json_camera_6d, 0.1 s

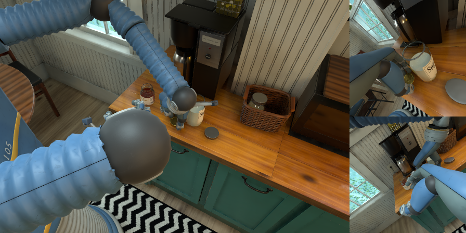R -218 -24 985, -42 -32 85, 89 -32 32, 90, tips 27 17 198, 42 133 200, 11 133 199, -19 64 107. L 8 13 1073, -3 65 76, 29 73 -62, 52, tips 27 -35 198, 42 -113 199, 11 -113 199, -18 -67 94. Camera 1768, 3 -65 -76
{"right": {"position": [-0.218, -0.024, 0.985], "rotation": [-0.171, -0.891, -0.421, 0.891, -0.322, 0.319], "gripper": 0.090, "thumb": [0.027, 0.017, 0.198], "index": [0.042, 0.133, 0.200], "middle": [0.011, 0.133, 0.199], "ring": [-0.019, 0.064, 0.107]}, "left": {"position": [0.008, 0.013, 1.073], "rotation": [0.957, -0.203, 0.208, 0.289, 0.732, -0.617], "gripper": 0.052, "thumb": [0.027, -0.035, 0.198], "index": [0.042, -0.113, 0.199], "middle": [0.011, -0.113, 0.199], "ring": [-0.018, -0.067, 0.094]}}

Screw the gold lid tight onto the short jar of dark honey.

{"right": {"position": [-0.218, -0.024, 0.985], "rotation": [-0.171, -0.891, -0.422, 0.891, -0.322, 0.320], "gripper": 0.090, "thumb": [0.027, 0.017, 0.198], "index": [0.042, 0.133, 0.200], "middle": [0.012, 0.132, 0.199], "ring": [-0.019, 0.064, 0.107]}, "left": {"position": [0.004, -0.006, 1.058], "rotation": [0.957, -0.203, 0.207, 0.289, 0.732, -0.617], "gripper": 0.037, "thumb": [0.027, -0.039, 0.197], "index": [0.042, -0.111, 0.199], "middle": [0.011, -0.111, 0.198], "ring": [-0.018, -0.068, 0.094]}}
